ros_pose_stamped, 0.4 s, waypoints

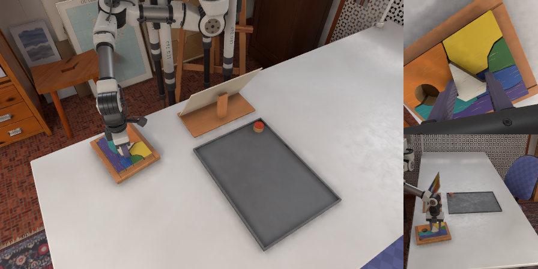R 517 -449 47, 0 -1 -100, 100 -2 0, 44. Base. Camera 1191 -417 852, -60 24 -77, 38 93 -1
pose: {position: {x: 0.5173, y: -0.4494, z: 0.0470}, orientation: {x: 0.715, y: 0.699, z: -0.003, w: 0.001}}
gripper: {position: 0.0436}
base: {forward: 0.0000, left: 0.0000, turn_left: 0.000}

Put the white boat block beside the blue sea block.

pose: {position: {x: 0.5173, y: -0.4494, z: 0.0461}, orientation: {x: 0.715, y: 0.699, z: -0.004, w: 0.000}}
gripper: {position: 0.0586}
base: {forward: 0.0000, left: -0.0001, turn_left: 0.000}
